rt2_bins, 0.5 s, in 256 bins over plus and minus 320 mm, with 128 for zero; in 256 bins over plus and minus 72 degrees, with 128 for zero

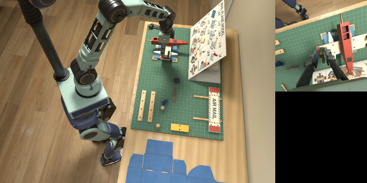R 509 48 990, 0 0 -100, 57 82 0, 23. Base. Camera -35 -756 2176, 21 45 -87, 90 -44 -1

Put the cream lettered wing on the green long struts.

0 128 127 135 128 128 128 211 128 128 128
